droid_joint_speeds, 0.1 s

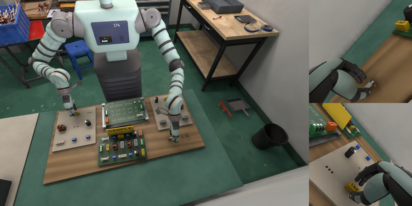R joints 0 50 -16 134 51 -92 70, 363 -278 55, -1 0 -100, 100 0 -1, 22, tips 13 22 104, 20 57 105, 6 56 105. L joints 45 30 -28 71 48 -75 50, 625 229 42, 0 0 -100, -100 -1 0, 19, tips 13 -23 104, 20 -55 106, 5 -55 105. Torso joints 313. Base. Camera 897 32 757, -57 17 -80, 23 97 5

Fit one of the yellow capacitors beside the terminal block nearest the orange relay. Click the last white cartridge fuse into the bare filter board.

[-0.05, -0.03, -0.04, -0.08, -0.13, 0.14, -0.08, 0.81, 0.000, 0.026, 0.000, 0.000, -0.025, 0.000, 0.000, -0.025, 0.000, -0.01, -0.03, -0.03, -0.07, -0.05, 0.08, -0.04, 0.83, 0.000, -0.026, 0.000, 0.000, 0.030, 0.000, 0.000, 0.020, 0.000, 0.000, 0.000, 0.000, 0.00]
